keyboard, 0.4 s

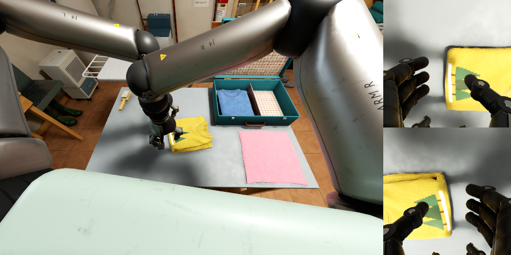R -100 480 241, 0 100 0, -99 0 -16, 53, tips 0 -36 145, 23 34 146, 0 35 147, -23 34 146. L -122 480 359, -1 100 0, 99 1 16, 49, tips 0 34 145, 23 -34 147, 0 -33 147, -23 -33 147. Base. Head 8 58. Camera 577, 0 85 53, 100 0 0

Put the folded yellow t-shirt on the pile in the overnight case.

R> d3 f4 w1 i1 l1 x3 thumb 0 -2 0 index 0 1 1 ring 0 1 1 L> d2 f3 q1 l1
